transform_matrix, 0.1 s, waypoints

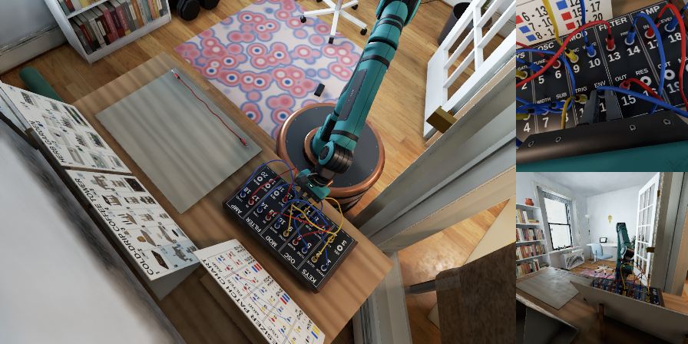R 577 72 84, 58 -10 -81, -17 -98 0, 12. Base. Camera 1005 149 1113, -39 -23 -89, -60 79 6
matrix: 0.796 -0.173 0.580 0.577 -0.140 -0.985 -0.102 0.072 0.589 0.000 -0.808 0.084; gripper: 0.012
base: 0.000 0.000 0.000

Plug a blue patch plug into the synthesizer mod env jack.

matrix: 0.797 -0.173 0.579 0.577 -0.140 -0.985 -0.101 0.072 0.588 -0.001 -0.809 0.085; gripper: 0.021
